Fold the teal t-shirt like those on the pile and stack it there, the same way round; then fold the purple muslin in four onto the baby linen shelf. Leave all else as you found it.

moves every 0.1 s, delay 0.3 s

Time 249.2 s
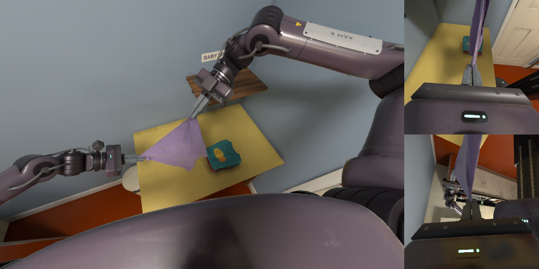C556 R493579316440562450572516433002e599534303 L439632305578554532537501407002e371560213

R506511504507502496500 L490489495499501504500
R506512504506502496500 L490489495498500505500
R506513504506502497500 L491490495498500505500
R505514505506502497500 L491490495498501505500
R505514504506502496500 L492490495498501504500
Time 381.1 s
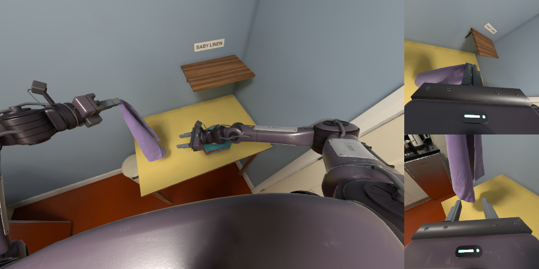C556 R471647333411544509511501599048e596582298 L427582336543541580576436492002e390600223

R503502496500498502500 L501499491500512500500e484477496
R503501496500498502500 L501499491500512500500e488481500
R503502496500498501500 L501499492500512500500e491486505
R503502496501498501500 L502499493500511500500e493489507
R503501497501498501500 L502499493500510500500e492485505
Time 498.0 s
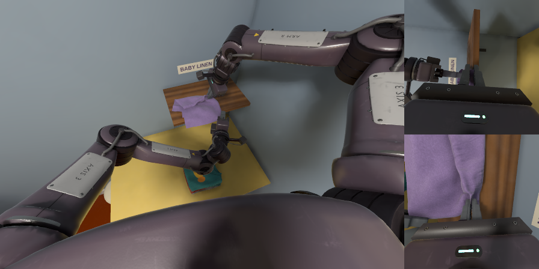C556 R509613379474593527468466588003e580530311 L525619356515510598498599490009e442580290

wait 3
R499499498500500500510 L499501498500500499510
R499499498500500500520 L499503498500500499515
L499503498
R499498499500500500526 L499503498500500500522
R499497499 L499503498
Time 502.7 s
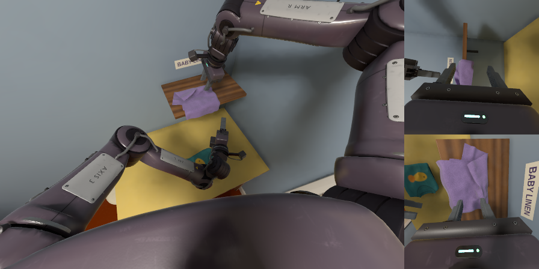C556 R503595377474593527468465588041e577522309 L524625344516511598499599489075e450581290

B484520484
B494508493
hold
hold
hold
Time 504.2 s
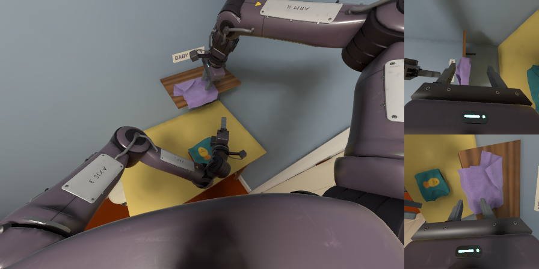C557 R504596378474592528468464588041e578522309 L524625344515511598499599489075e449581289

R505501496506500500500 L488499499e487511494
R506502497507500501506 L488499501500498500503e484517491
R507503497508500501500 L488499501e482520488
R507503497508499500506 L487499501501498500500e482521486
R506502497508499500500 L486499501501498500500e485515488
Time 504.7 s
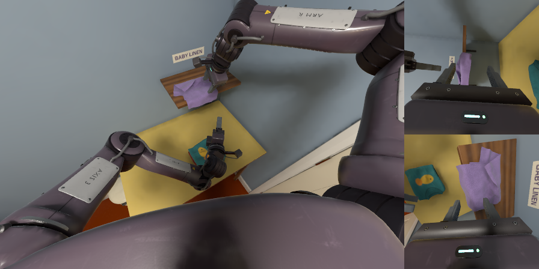C556 R507597377473588539469454583060e586523307 L518625345512511599499599489075e443587287

R506503496508500500508 L485499500501498500500e487508493
R506505497509500501500 L485499501501498500500e489504495
R507506498509500501506 L486499502500498500500e490504496
R508506499509500501500 L487499503500498500500e490504496
R508506499510500501500 L487499503500498500500e491504495
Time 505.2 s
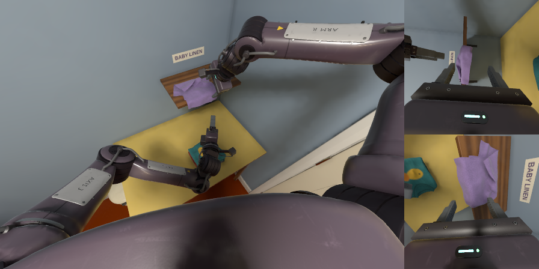C556 R511599376472580552469441574074e594526303 L511625347509510599499599490078e436594282

R508507500510499502500 L486499503500497500500e491503495
R508508500510499504500 L487499503e492504495
R509510500510499505500 L488500504501498500500e492504495
R509512501510498505500 L488499504501498500500e493503495
R509513501510498505500 L488499504500498500500e492503495
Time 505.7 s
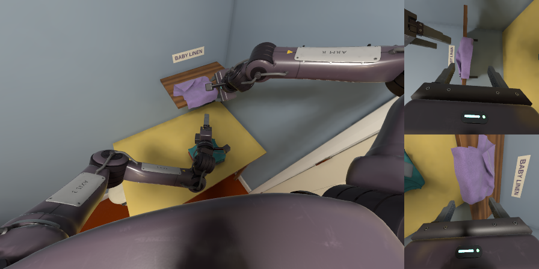C556 R516603377468568566471427562080e602532299 L504625350504511599499599489078e431596279

R509513501510499505500e514522490 L488499504500498500500e492503495
R507513501510499505500e512525491 L489500504500498499500e493504495
R507513501510499505500e509525492 L489500504500498499500e493503495
R506512502510499505500e506523494 L489499505e494503495
R505511502510498505500 L489499505500499500500e494503494
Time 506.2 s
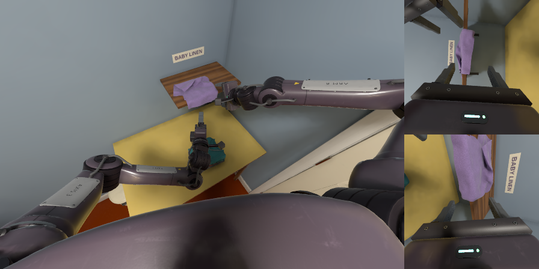C556 R521610378462553575476415548080e610540294 L499625352501511599499599489078e427598277

R503510501509499504500 L490500504500498500500e496504495
R502509501509500504500e497516503 L491499504e497504496
R501509501508500504500e496517503 L491499504500499500500
R501508501507500504500e495515504 L491500504500498500500
R501507501507500504500 L492500504
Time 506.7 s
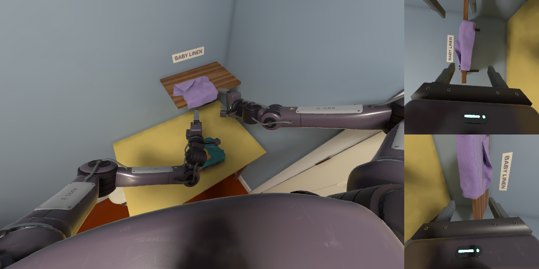C556 R524617380456536582483407532080e613551291 L493626356498511599500599489078e424600274

R501508500506500503500 L493499504500499500500
R500507500506500503500 L494499504500499500500
R500506500506500503500e493515504 L494500504501499500500
R499506500505500503500e493516503 L494500503501499500500
R499505499505500502500e493514503 L495499503500499500500
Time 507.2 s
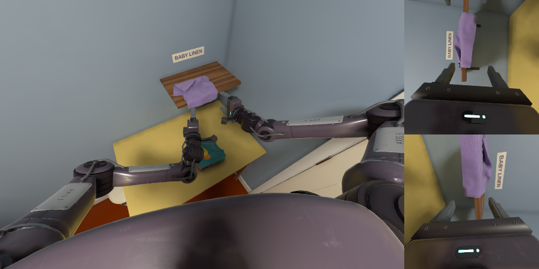C556 R525622381454521586490402519080e610560293 L489626359495511599500599489078e422600273

R499505499505500502500 L496499503500499500500
R499504500504500502500 L496499502500499500500
L497499500
L498499499
R500499498
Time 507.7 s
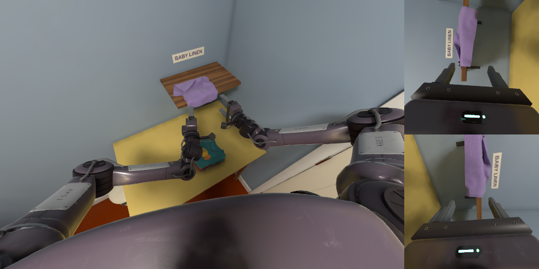C556 R525626382453512588495401510080e607567294 L487626362494510599500599490078e422600273

hold
hold
hold
R496499505 L498498505500500500496
R493498512 L498496511500499500488
R490497517 L497495517
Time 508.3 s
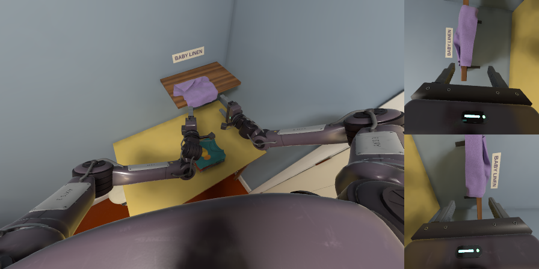C556 R525626382453511588495401510080e606568295 L487626362493511599500599490078e422600273

R488497520 L497496521500500499482
R486497523 L496497524
R486498523 L496497524
R486498522 L496496522
R488498520e481503513 L496496519
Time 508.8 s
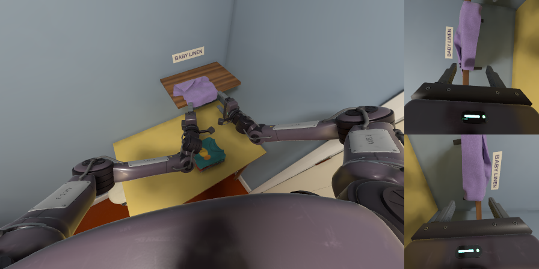C556 R521626391453511588495401510080e601569299 L486625371492511599501599489060e422598275

R491497515 L495495514
R493495510 L495494509
R496491504 L497492503e498494504
R499489498 L499489498
R502491493 L502491494
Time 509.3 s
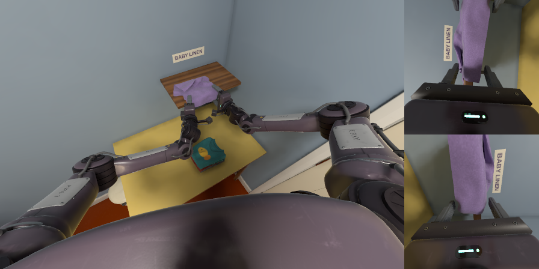C557 R515625401453511588495401509080e594570303 L484623382493511599501599489060e424597276

R504494490 L504495491
R505496489 L504497490
R504497489501500500497 L504498490
R504497489 L503499490
R504496489500500500494 L503498490
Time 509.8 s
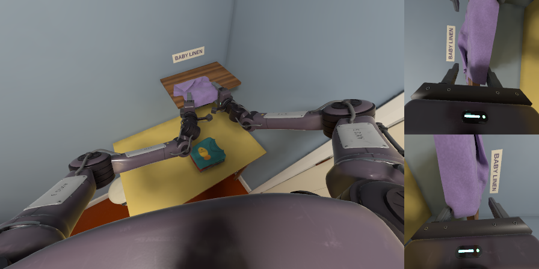C556 R516621400454511588495401510080e597568302 L485620381493511599501599489060e422595277

R503495490 L503497491
R503494491500500500492 L503496491501500500497
R502493492 L503495493
R503493492500500500491 L502494494500500500500
R502492493 L500494495500500500495
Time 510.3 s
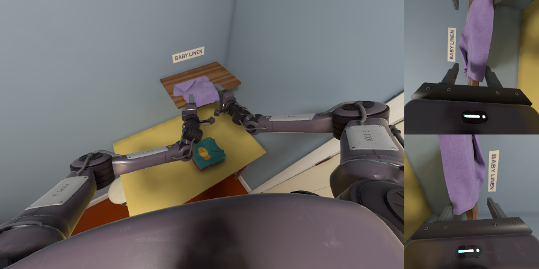C556 R518620395453510588495401509068e601566300 L487619377493511599501599489060e423596277

R501492495501500500490 L499494496500500500487
R500493497 L499494497
R499496497500500500490 L499496498500500500491
R499498499 L499499499
R498501501500500500490 L498501501500500500491
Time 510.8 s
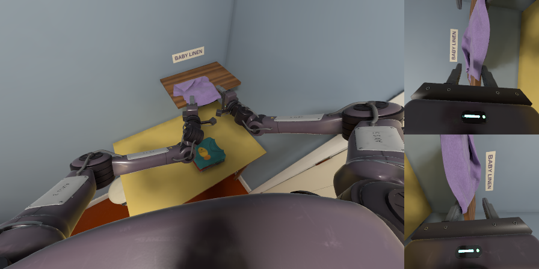C556 R520616393454510588495401509047e604565298 L488617375493510599501599490044e422595277

R497503502 L497503502
R497504502500500500490e493501506 L497504502500500500491
R498504500e494501505 L498504500
R499504499500500500492e495501504 L499504499501500500492
R500504497e496502503 L499504498
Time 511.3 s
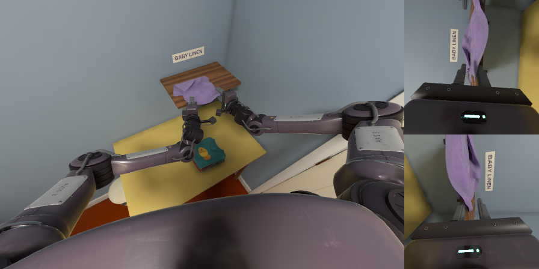C556 R519617394454510588495401509021e603565299 L487617376493511599501599489019e422595277

R500503497500500500495e497504501 L499503497500500500495
R499502498500500500495 L499502497
L499502498
R499500498
hold
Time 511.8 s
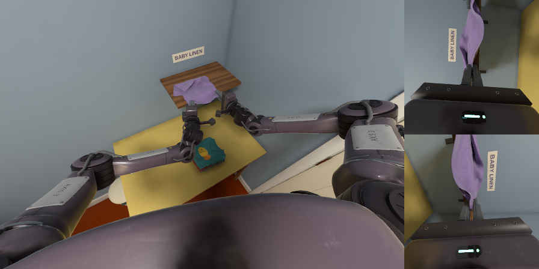C556 R519619394454510588496401509006e602566299 L487619376493510599501599490002e423596277

hold
R499499499
hold
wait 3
L499497499499500500500
R498498498 L499494499498500500500
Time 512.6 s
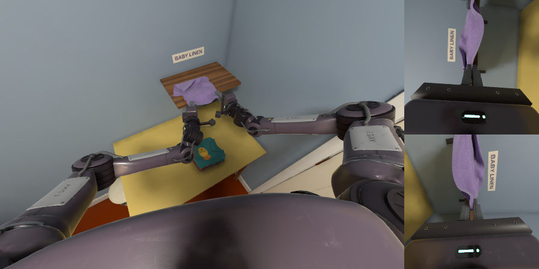C556 R519620394454510588496401509006e602566299 L487620376493510599501599490002e423596277

L499491498497500499500
R498498498501499499500 L500490498497500499500
R498498497 L500490499496500500500
R498498497 L499490499496500500500
R497498498 L500491499496500499500
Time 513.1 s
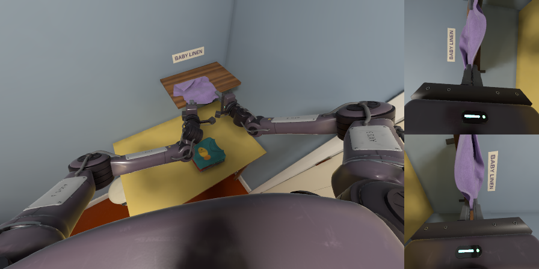C556 R519620393453510588495401509006e602566299 L487617376493514599501599486002e422595277

R497497498 L499491500495501499500
R497498497 L498491503493501499500
R498498497 L497492507492502500500
R497498497 L496493510492502500500
L495494512492502499500
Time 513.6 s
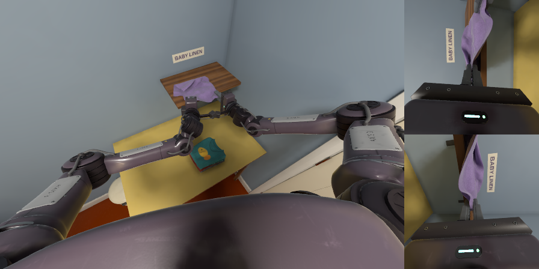C556 R518619393453510588495401509006e602566299 L487613376494523597502597477002e419594277

R497498498 L495497512492502499500
L495499512493502500500
R498498498 L496501512494502500500
R498498498 L496502511496501500500
R498498498 L497503510496501500500
